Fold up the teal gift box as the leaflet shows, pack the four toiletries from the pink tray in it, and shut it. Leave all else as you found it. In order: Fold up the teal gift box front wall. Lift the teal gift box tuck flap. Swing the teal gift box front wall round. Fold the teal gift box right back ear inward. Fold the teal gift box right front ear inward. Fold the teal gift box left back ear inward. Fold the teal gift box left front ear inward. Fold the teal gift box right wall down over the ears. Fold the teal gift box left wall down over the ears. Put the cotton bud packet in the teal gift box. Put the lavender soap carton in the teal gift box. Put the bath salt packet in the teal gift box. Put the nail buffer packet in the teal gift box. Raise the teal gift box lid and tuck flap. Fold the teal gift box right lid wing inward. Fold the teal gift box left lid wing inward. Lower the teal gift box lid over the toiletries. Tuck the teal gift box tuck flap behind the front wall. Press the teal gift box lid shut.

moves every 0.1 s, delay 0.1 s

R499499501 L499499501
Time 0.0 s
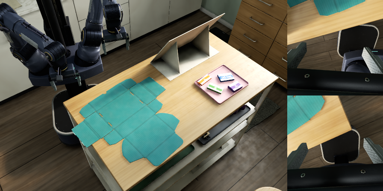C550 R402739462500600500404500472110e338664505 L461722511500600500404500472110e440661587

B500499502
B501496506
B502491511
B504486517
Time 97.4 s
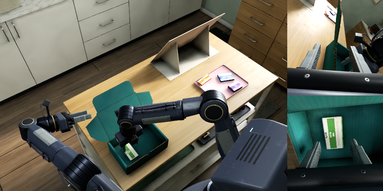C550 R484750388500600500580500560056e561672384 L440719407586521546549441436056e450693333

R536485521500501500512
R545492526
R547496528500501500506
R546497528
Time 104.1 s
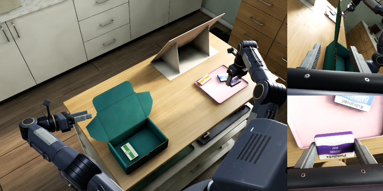C550 R615748480500600500585500553069e615679402 L440719407586521546549441436056e450693333

R457493469500499500500
R457497469
R456499469
R457499469499499500500
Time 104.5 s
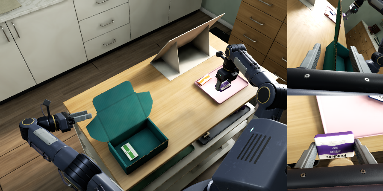C550 R595744466500600501584500554069e611669389 L440719407586521546549441436056e450693333

R457499470
R457498469500499501500
R456499469500499501500
R456498468
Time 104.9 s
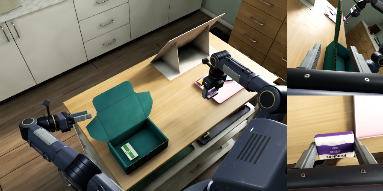C550 R576744453500600500583500555069e610665384 L440719407586521546549441436056e450693333

R457499469499499500500
R457499469
R456499469500499500500
R457499470
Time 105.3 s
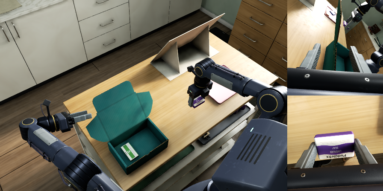C550 R558744440500600500583500556069e606664382 L440719407586521546549441436056e450693333

R456499469500499501500
R457499469
R457498469500499500500
R457499469500498500500
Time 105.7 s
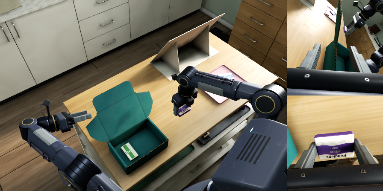C550 R539744427500600500582500557069e599664383 L440719407586521546549441436056e450693333

R456499469
R457499469
R457499469e473505508
R458500470500499501500
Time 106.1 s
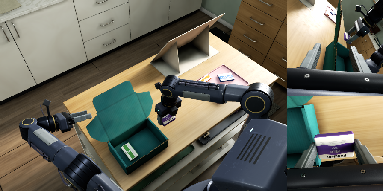C550 R520744414501600500581499558069e589665385 L440719407586521546549441436056e450693333

R457502470
R457507472500499500500
R461511476500499500500
R476509485
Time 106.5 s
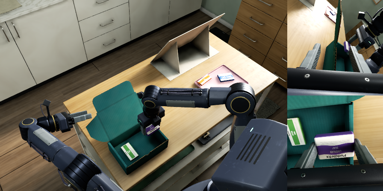C550 R501746402501600500581499559069e574668386 L440719407586521546549441436056e450693333

hold
hold
hold
hold
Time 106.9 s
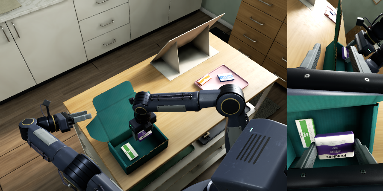C550 R497748399500600500580500560069e572669386 L440719407586521546549441436056e450693333

hold
R502499500
R503500500
hold
hold
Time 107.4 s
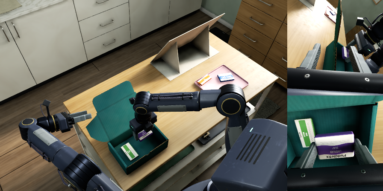C550 R498748399500600500580500560069e573669386 L440719407586521546549441436056e450693333

R501499500
hold
R501509500
R501526500
R501537500
R501536500
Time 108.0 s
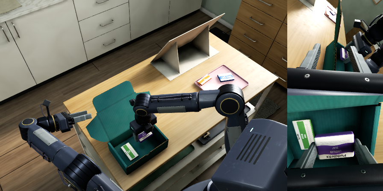C550 R498753399500600500580500560069e571670387 L440719407586521546549441436056e450693333

R502530500
R501523500
R501515500500500501510
R501507500
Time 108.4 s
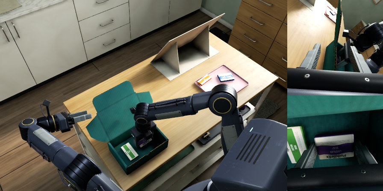C550 R498767400500600500580500560069e567673390 L440719407586521546549441436056e450693333

hold
hold
hold
R501499499
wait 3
